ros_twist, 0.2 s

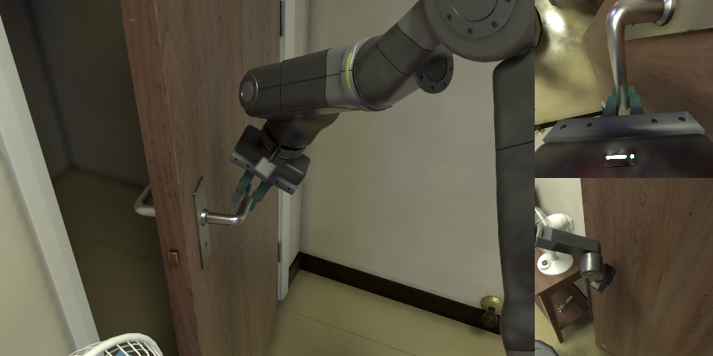R 232 -549 980, 35 -27 -90, 74 -51 44, 16. Camera 434 118 1544, -27 -75 -60, -94 34 -1

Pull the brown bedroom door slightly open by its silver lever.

twist: {linear: {x: -0.130, y: 0.042, z: 0.048}, angular: {x: -0.38, y: 0.19, z: 0.18}}
gripper: {position: 0.000}
